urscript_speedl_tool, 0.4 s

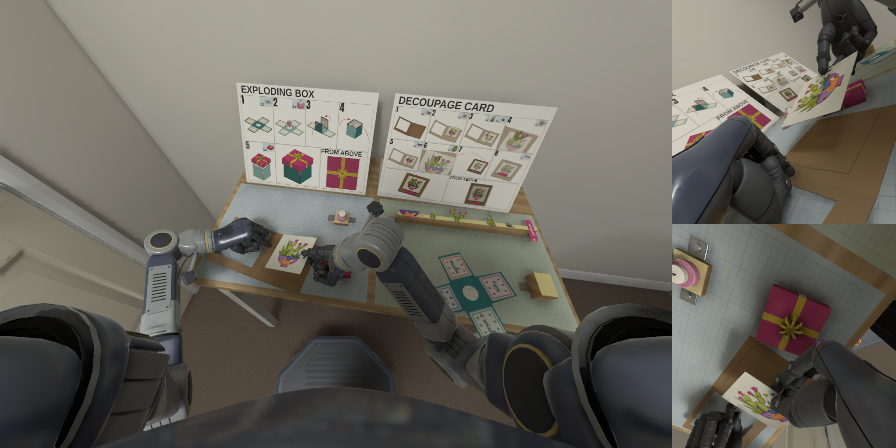R -69 499 243, -87 36 33, 33 93 -13, 0, tips 15 40 125, 24 53 126, 6 52 126, -10 41 61, -21 40 55. L -199 571 311, 57 81 14, -72 57 -39, 0, tips 21 -44 80, 17 -50 125, 6 -44 74, -10 -40 66, -22 -38 60. Base. Head 0 56. Camera 581, 0 83 56, 100 0 0

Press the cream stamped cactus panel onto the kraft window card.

speedl(in_tool([0.000, 0.000, 0.001, 0.00, 0.00, 0.00]), a=5) # right
rq_move(255) # right
set_thumb([0.000, 0.000, 0.000]) # right
set_index([0.000, 0.000, 0.000]) # right
set_middle([0.000, 0.000, 0.000]) # right
set_ring([0.000, 0.000, 0.000]) # right
set_little([0.000, 0.000, 0.000]) # right
speedl(in_tool([-0.077, 0.054, -0.048, 0.00, 0.00, 0.00]), a=5) # left
rq_move(255) # left
set_thumb([0.000, 0.000, 0.000]) # left
set_index([-0.001, 0.004, 0.000]) # left
set_middle([0.000, 0.000, 0.000]) # left
set_ring([0.000, 0.000, 0.000]) # left
set_little([0.000, 0.000, 0.000]) # left
set_base([0.000, 0.000, 0.000])
set_head([0.00, 0.00])
